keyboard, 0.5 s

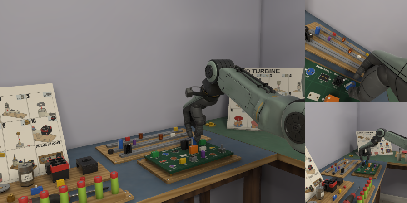R 133 287 914, -1 100 2, -34 -2 94, 12, tips 19 34 149, 21 79 150, 8 52 89, -13 49 79. Base. Camera 1104, -1 18 98, 100 4 0

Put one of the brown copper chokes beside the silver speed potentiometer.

> a43 r42 w47 i1 q2 z2 thumb 0 -2 0 index 0 2 0
